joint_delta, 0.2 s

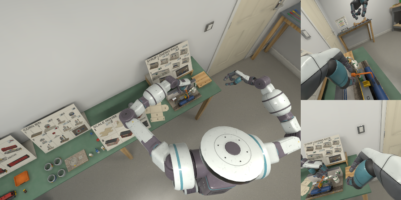R joints 21 65 -4 112 90 -53 33, 620 -340 1130, 1 71 -71, 100 0 2, 9, tips 22 37 153, 23 79 155, 9 54 92. L joints 75 36 -76 95 83 -46 -8, 676 -43 974, -7 -18 -98, -47 87 -13, 9, tips 21 -37 153, 24 -78 155, 9 -54 93. Torso joints 551. Base. Camera -60 319 2392, 43 -2 -90, -12 -99 -4

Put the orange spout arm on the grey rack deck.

R500500500500500500500501t500500500i500501500m500500500 L501496500496500500500501t500500500i500501500m500500500 B500500500
